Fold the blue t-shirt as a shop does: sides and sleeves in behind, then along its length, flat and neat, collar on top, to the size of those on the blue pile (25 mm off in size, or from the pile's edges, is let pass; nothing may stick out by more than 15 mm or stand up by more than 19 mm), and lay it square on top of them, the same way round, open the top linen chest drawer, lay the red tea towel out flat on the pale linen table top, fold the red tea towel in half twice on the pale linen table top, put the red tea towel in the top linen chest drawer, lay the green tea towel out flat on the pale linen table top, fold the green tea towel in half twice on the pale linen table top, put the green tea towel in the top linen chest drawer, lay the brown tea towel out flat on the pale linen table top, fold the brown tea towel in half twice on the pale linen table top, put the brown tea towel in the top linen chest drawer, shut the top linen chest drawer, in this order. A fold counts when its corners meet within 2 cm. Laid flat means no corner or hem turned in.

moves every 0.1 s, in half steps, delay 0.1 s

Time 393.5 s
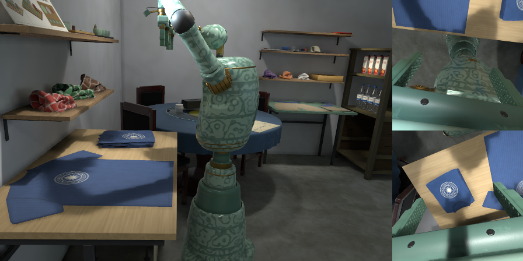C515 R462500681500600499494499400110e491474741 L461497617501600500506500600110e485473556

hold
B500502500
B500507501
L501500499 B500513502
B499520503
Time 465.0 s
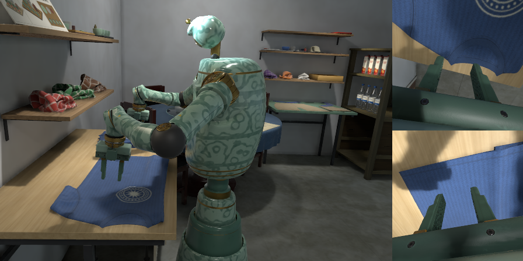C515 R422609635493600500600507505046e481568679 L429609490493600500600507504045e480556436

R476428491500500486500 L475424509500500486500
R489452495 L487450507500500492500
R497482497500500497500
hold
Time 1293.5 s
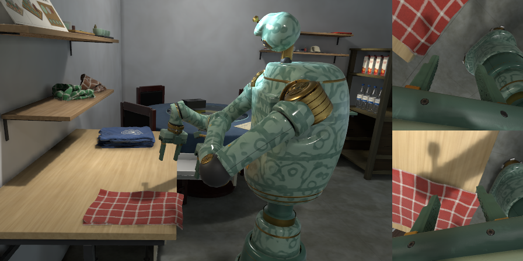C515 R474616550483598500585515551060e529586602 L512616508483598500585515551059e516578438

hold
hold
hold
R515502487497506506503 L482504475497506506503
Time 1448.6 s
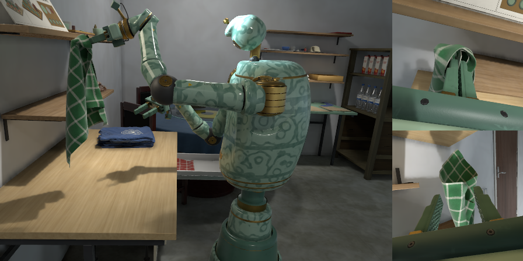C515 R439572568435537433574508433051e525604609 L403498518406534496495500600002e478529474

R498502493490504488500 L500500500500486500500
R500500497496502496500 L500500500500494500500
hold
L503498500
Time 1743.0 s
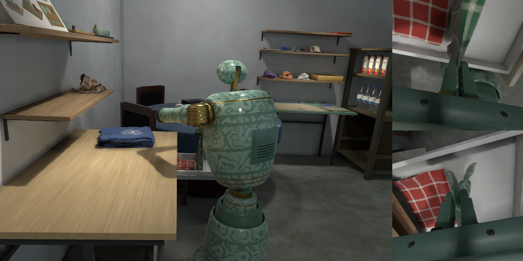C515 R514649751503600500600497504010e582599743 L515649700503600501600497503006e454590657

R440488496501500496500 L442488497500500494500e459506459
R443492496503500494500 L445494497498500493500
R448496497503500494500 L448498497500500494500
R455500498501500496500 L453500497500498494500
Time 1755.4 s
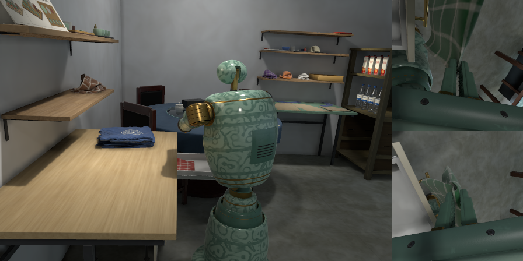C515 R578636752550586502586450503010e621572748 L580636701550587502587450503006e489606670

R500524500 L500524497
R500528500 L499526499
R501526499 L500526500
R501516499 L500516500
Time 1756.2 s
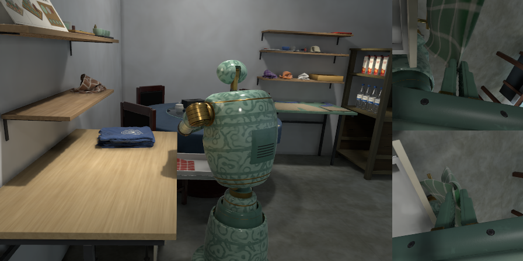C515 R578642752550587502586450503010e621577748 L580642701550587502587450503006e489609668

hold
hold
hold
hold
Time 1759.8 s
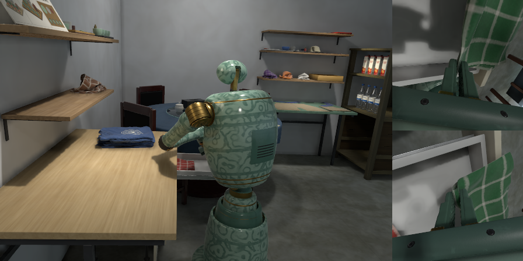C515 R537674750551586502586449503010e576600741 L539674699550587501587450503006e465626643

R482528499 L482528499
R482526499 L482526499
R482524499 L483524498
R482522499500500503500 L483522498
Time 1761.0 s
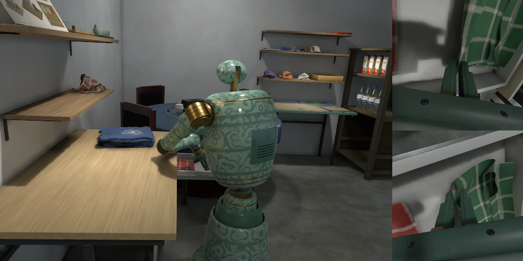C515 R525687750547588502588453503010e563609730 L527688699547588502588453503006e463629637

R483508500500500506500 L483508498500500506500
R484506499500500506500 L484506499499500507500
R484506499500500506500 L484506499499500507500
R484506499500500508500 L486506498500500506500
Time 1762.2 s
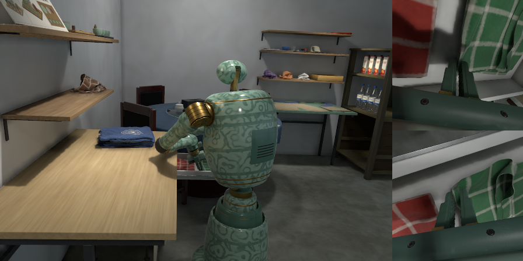C515 R516691749536593501593464504010e559610726 L518691698536593501593464504006e461627637

hold
hold
hold
R506498500500500500510 L506498500500500500514
R514496500500500500517 L511496500500500500521
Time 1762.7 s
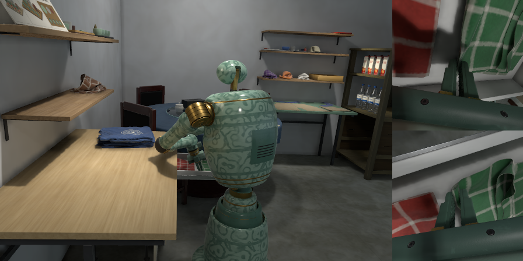C515 R516691749536593501593464503010e559610727 L518691698536593501593464504006e461627638

R514496500 L513496498
R508496500500500500506 L511496500500500500506
R507496498 L508496500
R508496500500500500507 L507496498500500500507
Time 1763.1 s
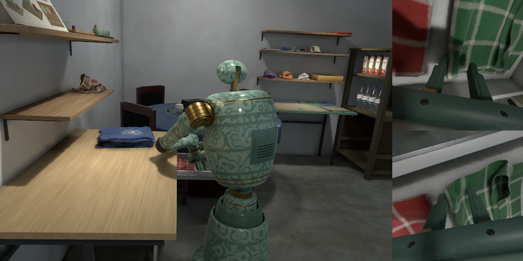C515 R518690749536593501593464504033e563610729 L520690698536593501593464504033e462627639

R508496500 L507496498
R507494501 L506496500501500501500
R503488500500500503500 L503490500502500504500
R496482499500500506504 L496484499500500506504
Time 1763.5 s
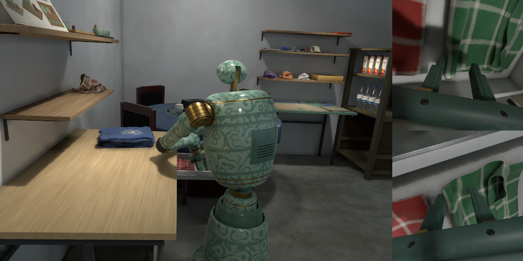C515 R520689750535593501593465503040e565609731 L521689698535594501594465504040e462627639

R493480499499500507500 L493480499499500507500
R493480499499500507500 L493478499500500508500
R493478499500500508500 L494478500500500508500
R494476500500500508503 L493478499500500508503
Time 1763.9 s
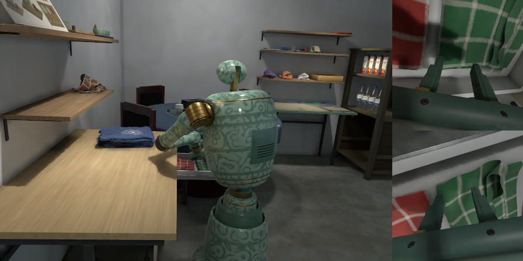C515 R518685749530595501595470504044e568607734 L520685698530595502595470503044e460624641

R496474499499500510500 L496476499499500510500e499488510
R499470499500500511500 L499470499497500511500
R501464499499500513500 L500464500499500513500
R501464499499500513503 L500464500499500513503
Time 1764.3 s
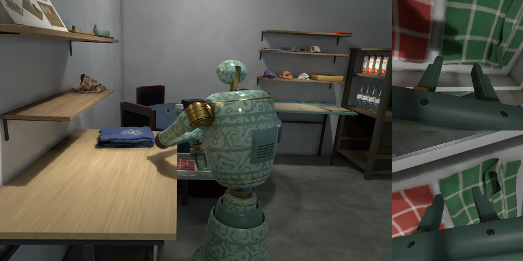C515 R517679749523597502597477504047e574605738 L519680698523597501597477504047e459620644

R499466499499500513500 L500466500499500513500
R500468500499500513505 L501468499500502511505
R513472501499500510500 L513474498500502511500
R524480501499500507505 L525480499499500510505
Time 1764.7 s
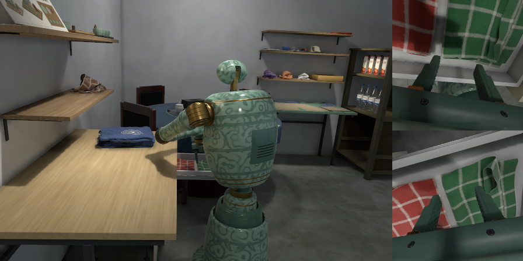C515 R517672749513599501599487504055e581602742 L519673698514599501599486503055e460615649

R528486499499500507500 L530484501499500507500
R531486499499500507505 L530486501499500507505
R530486501499500507500 L528486499500500508500
R530484501500502508505 L530484501500500508505
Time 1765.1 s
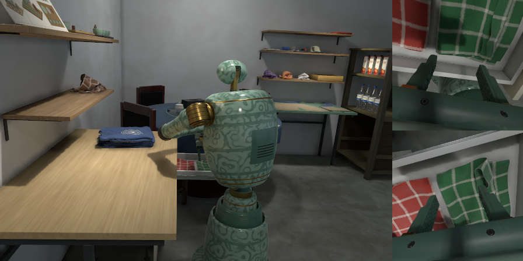C515 R523669750508600501600492504065e591601744 L525670699508600500600492504065e464612655

R530486501500502508500 L530484501499500507500
R530486501499500507505 L530486501499500507505
R528486499499498507500 L530486498500500508500
R528484499499500507505 L528484499500500508505
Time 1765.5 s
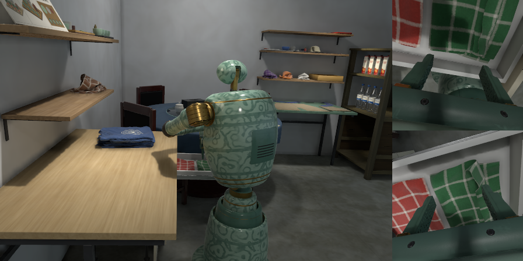C515 R530667750502600500600498504075e601600746 L531667699502600500600498504075e470608661

R530484501499500507500 L530484501500500508500
R528486499499500507500 L527486501500500506500
R517492500 L518490498500500503500
R506496500 L507496498
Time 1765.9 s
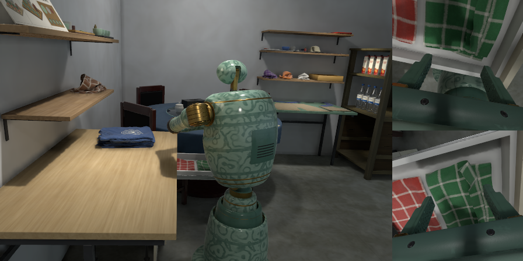C515 R535664750497600500600503504080e609598746 L537664699497600500600503504080e475605665

hold
hold
R514514485500500500484 L507512501500500500493
R526528472501500499468 L511524503500500500486
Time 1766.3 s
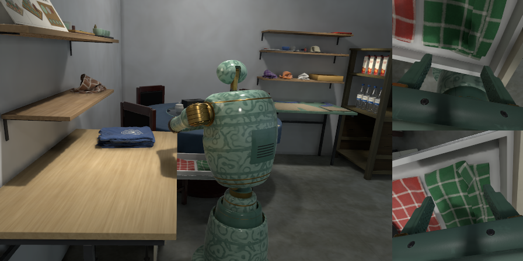C515 R536664750497600500600503504080e610599746 L538664699497600500600503504080e476606665

R534534467 L514530502e515530493
R533532468500500497484 L514530502500500497492e514530491
R532532467 L514530502
R532532467499500499483 L514530502501500499493
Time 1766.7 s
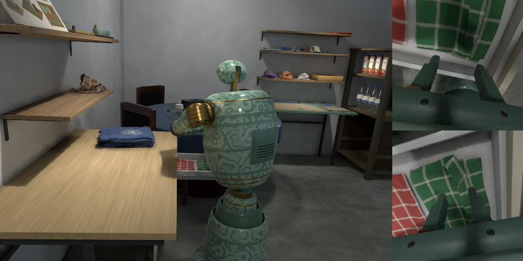C515 R543671743498600500600502504032e615602744 L541670700498600500600502504058e480611664

R532532467 L514528502501500499500
R530532468500500497484 L514528502500500497493
R532534467 L513530501500500497500
R530532468 L513528501
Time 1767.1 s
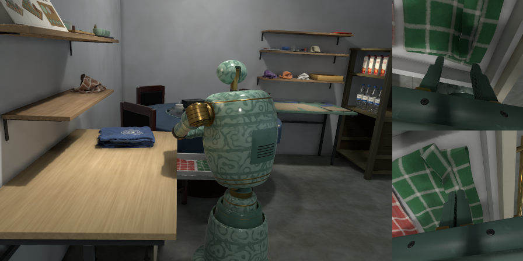C515 R549678737499600500600501504000e620605742 L544677700499600499600501504044e483615663

R518518481 L507516501501500499500
R507504493
hold
hold
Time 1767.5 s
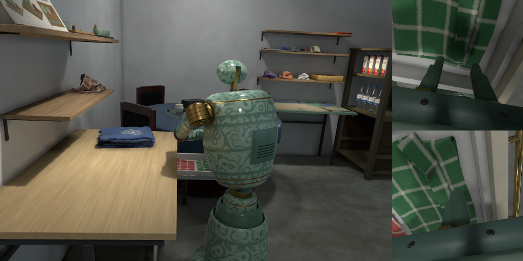C515 R553681733500600500600500504000e622606741 L545680701500600500600500504044e484616662

R500522500 L500520500
R499542501 L499540499
R500546500 L500542497
R500536500 L499534499
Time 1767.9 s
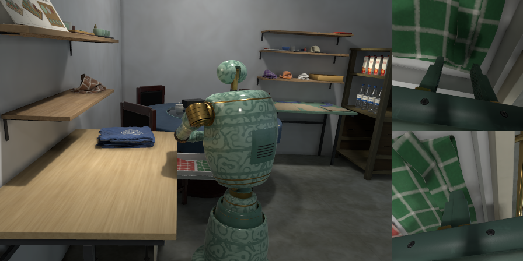C515 R552687733500600500600500504000e621609739 L545685701500600500600500504044e486620661

R501530499 L499526499
R500522500 L499520499
R500516500 L500516500
R500510500 L501510499
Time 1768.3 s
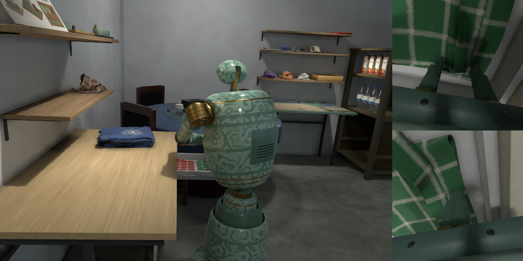C515 R553693733500600500600500504000e620612738 L544691700500600500600500504044e487622659

L501504499
hold
L500500500
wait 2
L504500498500500500491
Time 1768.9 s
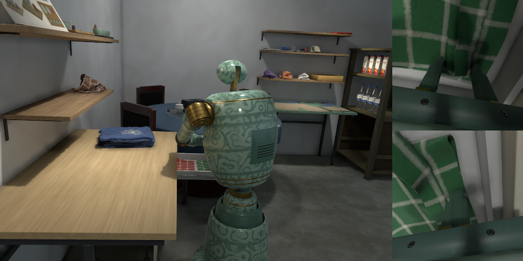C515 R553694733500600500600500504000e620612738 L544692700500600500600500504044e487622659

L507500498500500500482
L508500500
L507498501500500500492
L506498500
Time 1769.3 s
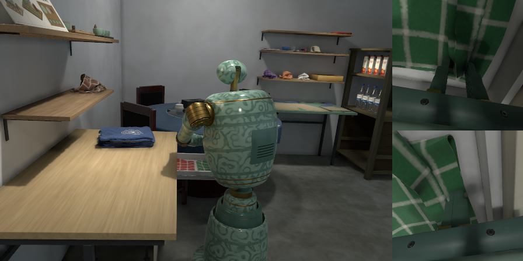C515 R553694733500600500600500504000e620612738 L546692701500600500600500504018e488622659

L507500498500500500491
L507500498
L508500500500500500495
L507500501
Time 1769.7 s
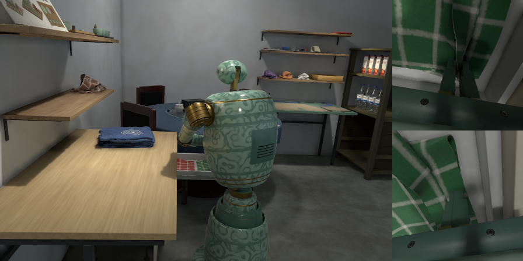C515 R553694733500600500600500504000e620612738 L547692700500600500600500504003e490622660

L506500500
L504498498
hold
hold
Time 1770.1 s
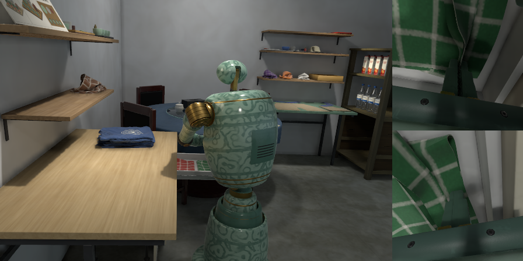C515 R553694733500600500600500504000e620612738 L548692700500600500600500504003e490622660

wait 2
L501500496
R501502499 L500498492
L500498489
R499500499 L501498490
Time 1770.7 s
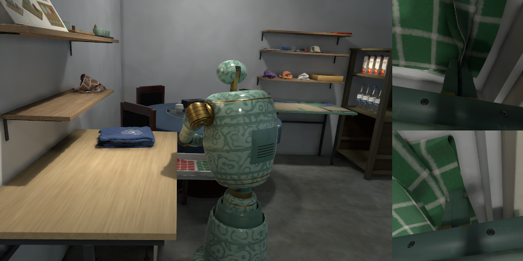C515 R553694733500600500600500504000e620612738 L548692699500600500600500504003e490623660

L501498490
L500498489
L500498489
L500498489
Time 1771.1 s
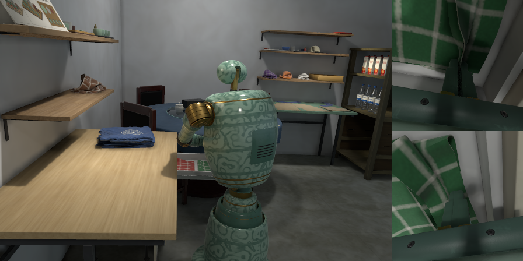C515 R552694733500600500600500504000e619612738 L548692697500600500600500504003e489623659

L501498490
L501498490
hold
hold
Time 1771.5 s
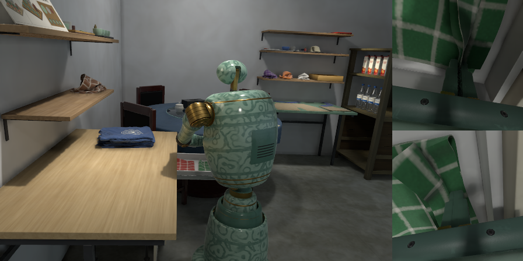C515 R552694733500600500600500504000e619612738 L548691695500600500600500504003e488623659

hold
hold
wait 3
R500482500
R500466500
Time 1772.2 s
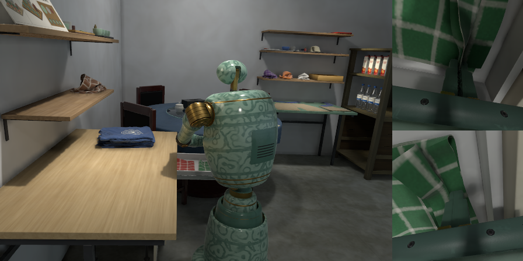C515 R552693733500600500600500504000e620612738 L548692695500600500600500504003e488623659

R499458501
R496460504500500500515e499476513
R486460515
R478460526500500497530
